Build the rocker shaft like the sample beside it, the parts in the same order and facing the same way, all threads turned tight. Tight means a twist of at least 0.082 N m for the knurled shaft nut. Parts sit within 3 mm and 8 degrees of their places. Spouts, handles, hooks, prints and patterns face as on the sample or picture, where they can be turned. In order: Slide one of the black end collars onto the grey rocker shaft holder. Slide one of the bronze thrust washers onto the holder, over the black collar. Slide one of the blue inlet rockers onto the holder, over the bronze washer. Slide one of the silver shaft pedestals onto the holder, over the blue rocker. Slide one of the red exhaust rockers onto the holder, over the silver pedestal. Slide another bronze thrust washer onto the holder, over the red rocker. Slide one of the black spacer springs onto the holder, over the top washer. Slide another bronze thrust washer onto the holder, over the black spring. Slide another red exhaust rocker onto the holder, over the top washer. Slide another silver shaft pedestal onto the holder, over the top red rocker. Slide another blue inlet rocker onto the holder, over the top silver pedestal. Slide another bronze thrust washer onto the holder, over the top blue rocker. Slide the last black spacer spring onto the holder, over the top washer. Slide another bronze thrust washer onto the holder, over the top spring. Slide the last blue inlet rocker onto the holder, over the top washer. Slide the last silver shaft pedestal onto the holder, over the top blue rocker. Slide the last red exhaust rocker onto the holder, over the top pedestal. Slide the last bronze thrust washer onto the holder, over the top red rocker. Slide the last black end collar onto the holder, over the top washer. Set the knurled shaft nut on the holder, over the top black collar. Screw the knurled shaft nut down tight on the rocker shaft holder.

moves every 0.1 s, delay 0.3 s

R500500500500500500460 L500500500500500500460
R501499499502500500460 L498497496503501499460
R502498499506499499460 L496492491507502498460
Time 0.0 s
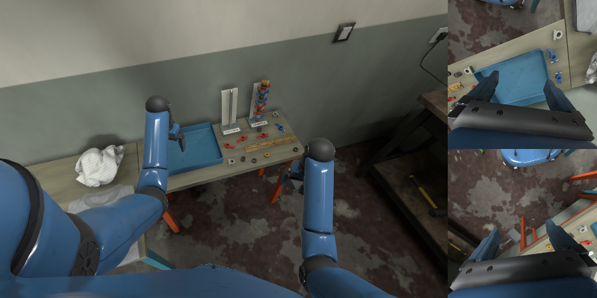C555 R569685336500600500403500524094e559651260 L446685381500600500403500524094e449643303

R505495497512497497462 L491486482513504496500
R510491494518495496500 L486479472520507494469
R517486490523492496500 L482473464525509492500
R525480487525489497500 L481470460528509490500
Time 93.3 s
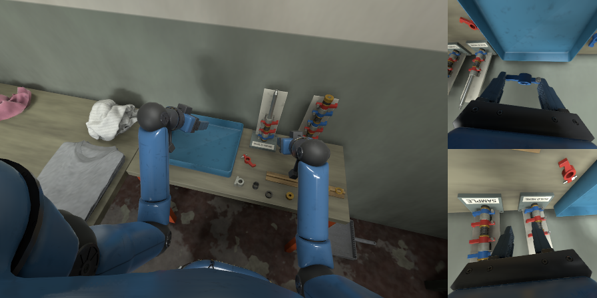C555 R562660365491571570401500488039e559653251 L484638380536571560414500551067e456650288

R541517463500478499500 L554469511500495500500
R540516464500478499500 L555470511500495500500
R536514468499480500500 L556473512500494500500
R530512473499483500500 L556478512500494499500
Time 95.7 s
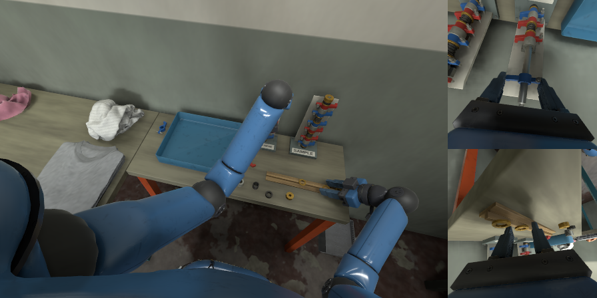C555 R595686335450571550430500429032e570653248 L546640394522571567405500530067e488636301

L499507498
hold
R500500499500500500490
hold
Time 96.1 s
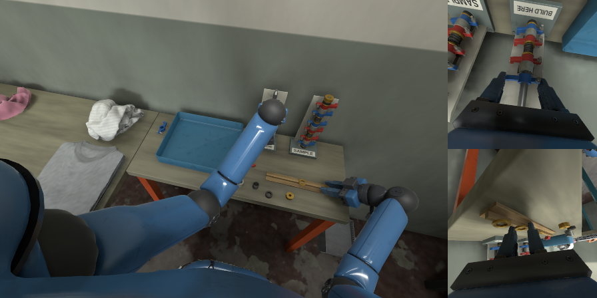C555 R595686335450571550430500429024e570653248 L546649394521571568405500530067e485638298

hold
R500498500
R500491500
R499482501
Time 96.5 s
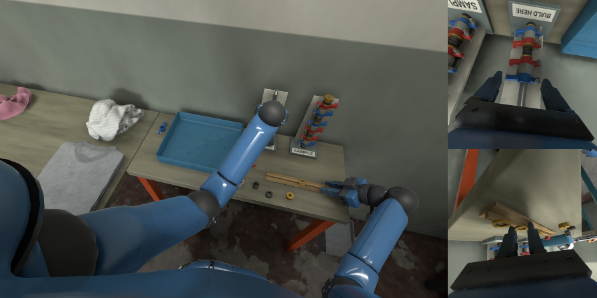C555 R595686335450571550430500429024e570653248 L546649394521571567405500530081e486638298

R495468505500502500500
R490456511500506500500
R483453521500511500500 L498498493
R476455529500515501500 L495498484
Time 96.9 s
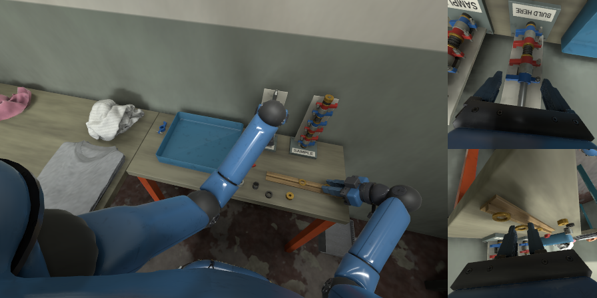C555 R594678336451571550429500430024e571653249 L546649394521571567405500530081e486638298

R472456532500517501500 L490499470500501499500
R472456532501518500500 L487503458500503500460
R473456533501518500500 L486514452500506500460
R473456533500517501500 L486525451500509500460
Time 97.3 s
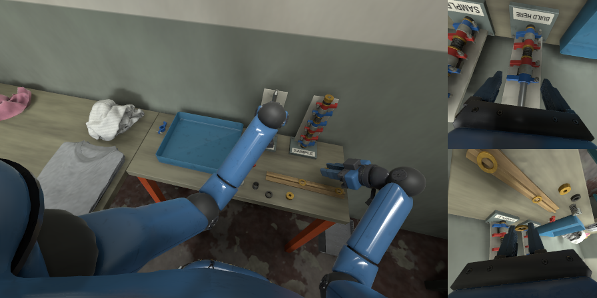C555 R585657348462571559416500446024e569652253 L544649386522571567405500531081e483642293

R472456533500517501500 L486530451500510500463
R472457533501518500500 L487531451500510500500
R473457533500518500500 L487531451499510500500
R472457533500518500500 L487529452499511500500
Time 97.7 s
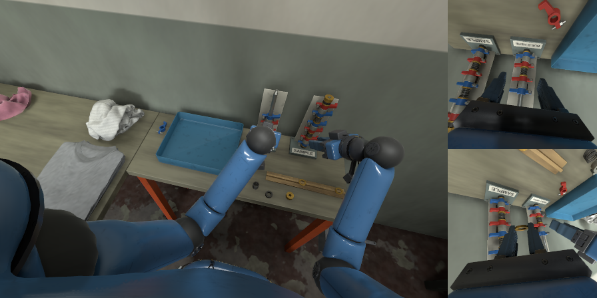C555 R574640361477571567405500468024e566648266 L538656368529571565408500540051e469652276

R469463536500518500500 L488526457500510500500
R466471539500519500500 L490523464500508500500
R467482538501518500500 L492516475500505500500
R471492533501515500500 L496509485500503500500
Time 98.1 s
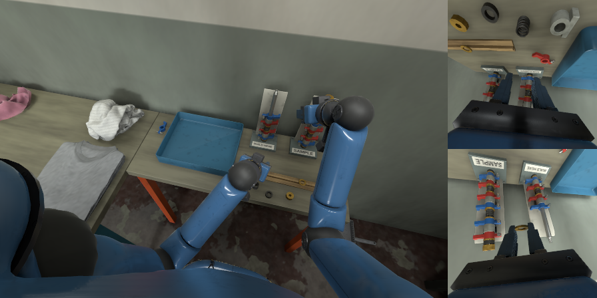C555 R562621376497571570400500495024e558638285 L532669346538571559416500554041e452655259

R480498524500510500500 L499505493
R489500515500506500500
R496501506
R499501501
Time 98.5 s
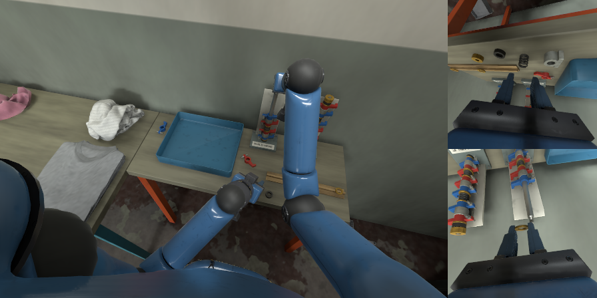C555 R547614393515571569402500522024e547629296 L530676336543570557420500560036e446655253

R500500500500500500500
hold
R500501500501500499500
R500506500507500498500 L502505503
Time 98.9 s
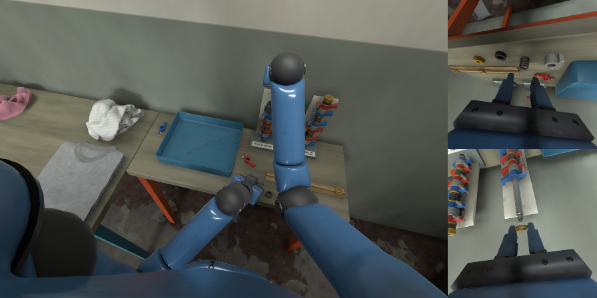C555 R546615395517571568403500524024e545628297 L530676336542571557420500560036e445655254

R500510499513500497500 L504512506
R501511498515500496500 L505517506
R500509498515500496500 L505520505
R499507498511500498500 L503518503
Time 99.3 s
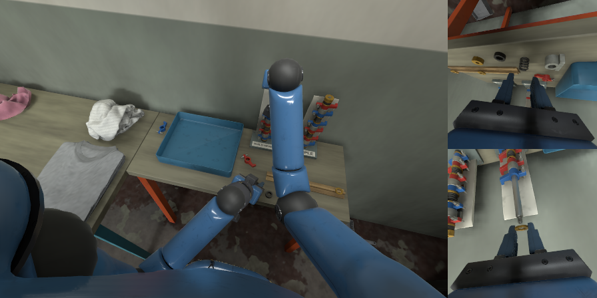C555 R546617395519563575403500524024e545633291 L531679337542571557420500560036e446655254

R500506499 L501513501
R500504502497500501500 L499507500
R501503504490500502500 L499503500500501500480
R501504503485500503500 L500501500
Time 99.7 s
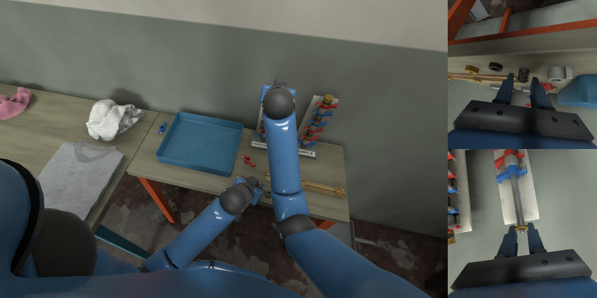C555 R546620394521550584403500524024e546640283 L532686339542571557420500560036e447655255

R501506502484500504500
R501511501489500503500
R500517500494500502500
R500528500
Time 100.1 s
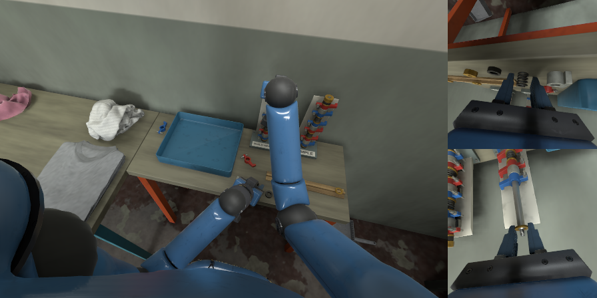C555 R546623395518568571403500524024e546633291 L532687339543571556420500561022e447655254

R500537500499500500500
R500538500 L500500500500500500493
R500533500
R500523500 L500500500500500500504
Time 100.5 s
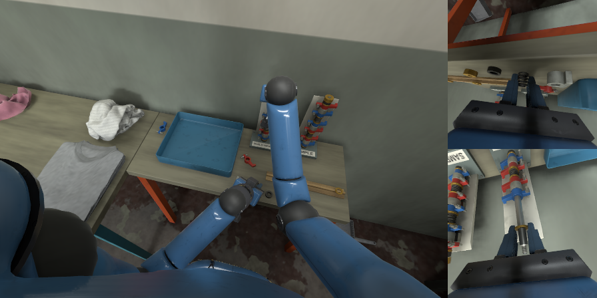C555 R546634395517571568403500525024e546636288 L532687339543571556420500561021e447655254

R500514500500500500515
R500506500
hold
hold
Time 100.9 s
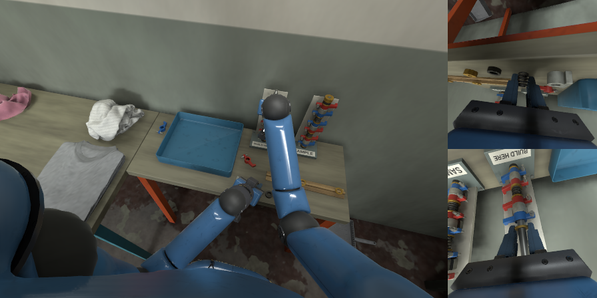C555 R546645395517571569403500525025e547639284 L532687339543571556420500561021e446655254

R500500499
R498498492
R497497484 L500498500
R497497474500499500500 L500491500
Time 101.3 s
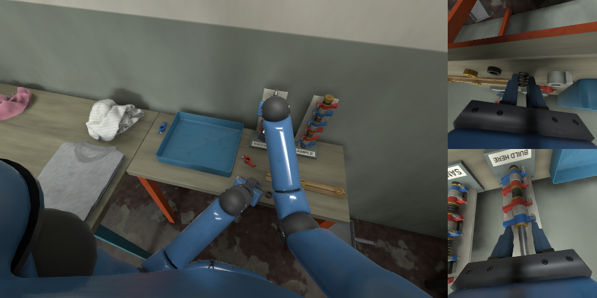C555 R546646395517571568403500525039e547639283 L532687339543571556420500561021e446655254

R501498467500497500500 L500480501500499500500
R515505466500492500500 L501465505500498500500
R529513468500487500500 L503452511500497500500
R539518468500485500500 L506446520500495500500
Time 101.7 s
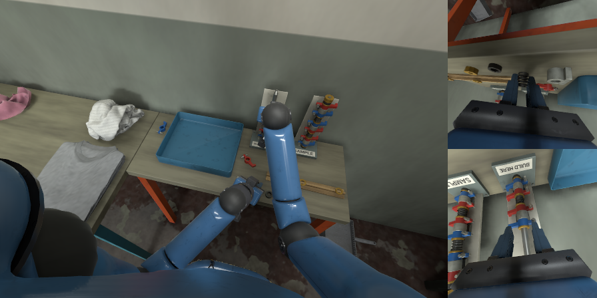C555 R546645382515571569402500521039e548644276 L532681339542571557420500560021e447655255

R543519467500484500500 L508446528500493501500
R543520467500483500500 L508447532500492501500
R542520467500483500500 L508446532500492500500
R542519466500483500500 L507446531500492500500
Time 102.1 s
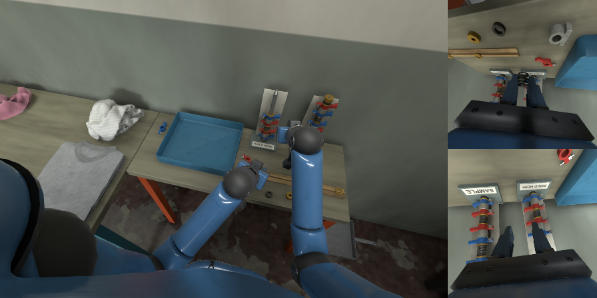C555 R563653367498571571400500497039e557651259 L534657349537571560415500553021e459655265

R542519466500483500500 L507447531500492500500
R543520467500483500500 L508447531500492500500
R542520467499483499500 L508448532500492500500
R542520467499483499500 L509452538501492500500
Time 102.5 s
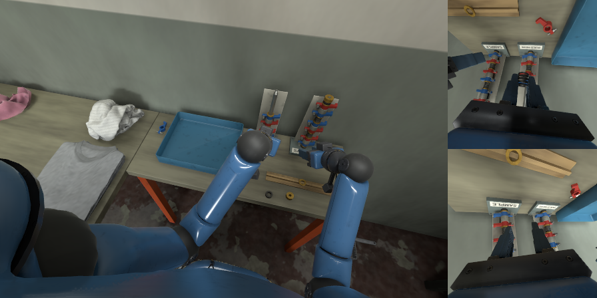C555 R582662352479570568404500471039e562654247 L538633364530571564409500542021e477648283

R542519467500483500500 L510460544501492500500
R537517471500485500500 L511475546500492500500
R531514476500488499500 L511487543500494499500
R521510483499492499500 L507495532501496499500
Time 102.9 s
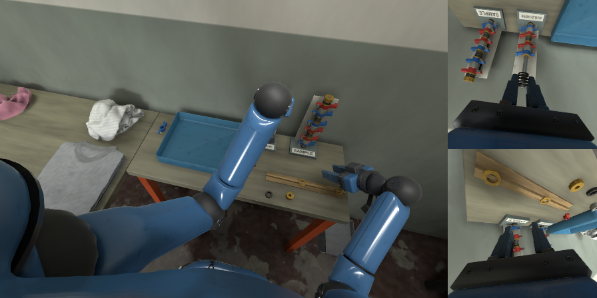C555 R598670339464570561414500450039e568653247 L542615379522571567405500532021e492633301

R512505490499495499500 L504499519501498500500
R505502495 L501501508501499500500
R501500499500499500500 L500500502
R500500500
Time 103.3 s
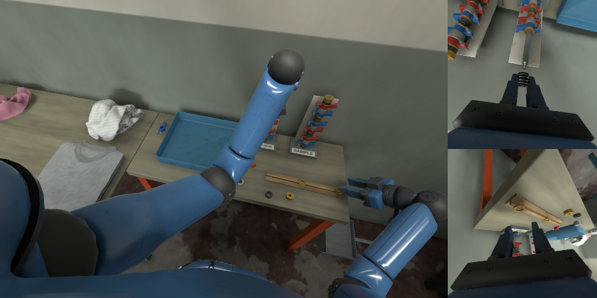C555 R609674330456571556422500438039e574652248 L545612394517571568403500525021e496624309

hold
hold
L500500500
R499501500 L500501500
R497506502 L500505500
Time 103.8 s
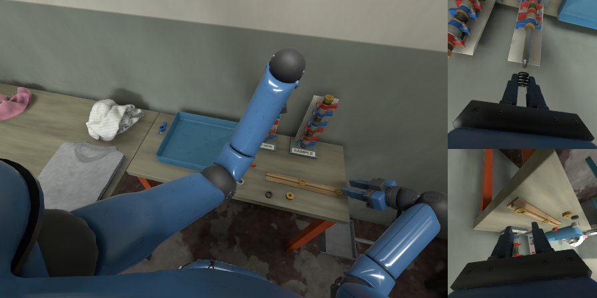C555 R609674330456571555422500437039e575652248 L545612394517571569403500525021e496624309

R495511505 L500511500
R495517507 L500514500
R495521506 L500516500
R497518503 L499518500
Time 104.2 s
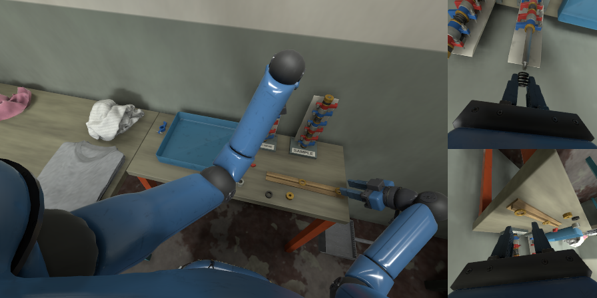C555 R608678332456571555422500437039e574652248 L546615394517571569403500525021e495625309

R499512500 L499520500
R500507500 L500533501
R501503501500500500478 L500539501
L500540500
